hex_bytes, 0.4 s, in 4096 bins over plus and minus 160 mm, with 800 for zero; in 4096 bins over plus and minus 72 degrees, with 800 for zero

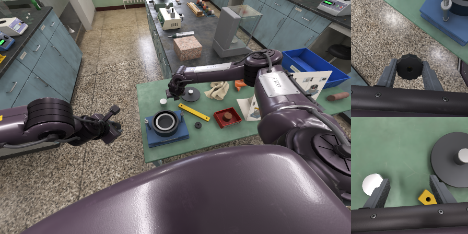R -6 604 532, -6 85 52, 98 -5 20, 70. L -269 476 231, -7 88 47, 68 39 -62, 42. Base. Head -20 59. Camera 695, 0 86 51, 100 0 0

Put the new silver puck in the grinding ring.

8804657FF8747E47C65C87F57FB801800800800B40800800800800800
